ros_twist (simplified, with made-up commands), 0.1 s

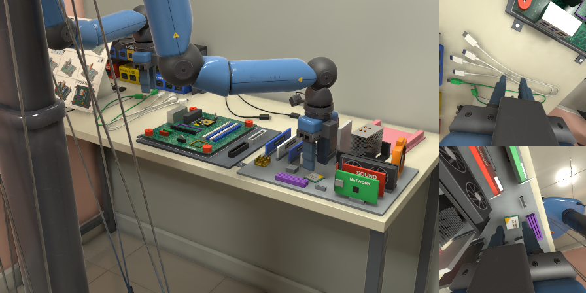R 339 -464 876, 0 1 -100, -97 23 0, 39. L 482 199 909, 0 0 -100, -97 -24 0, 29. Base. Camera -798 -1001 1489, 74 53 -42, 58 -82 -3

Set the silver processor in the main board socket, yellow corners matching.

right_twist: {linear: {x: -0.001, y: -0.010, z: -0.058}, angular: {x: 0.00, y: 0.04, z: -0.08}}
right_gripper: {position: 0.039}
left_twist: {linear: {x: 0.000, y: 0.000, z: 0.000}, angular: {x: 0.00, y: 0.00, z: 0.00}}
left_gripper: {position: 0.029}
cmd_vel: {linear: {x: 0.000, y: 0.000}, angular: {z: 0.00}}
